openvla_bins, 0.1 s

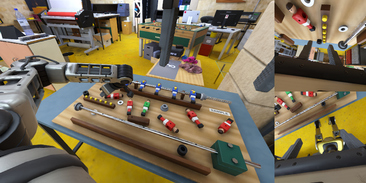R 96 -34 145, 0 78 63, 84 34 -42, 110. L -166 3 562, -57 33 75, -56 52 -65, 45. Base. Head 33 39. Camera 482, 0 -78 -63

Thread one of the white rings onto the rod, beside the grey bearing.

128 128 128 128 128 128 255 142 131 137 129 133 133 104 128 128 128 128 128
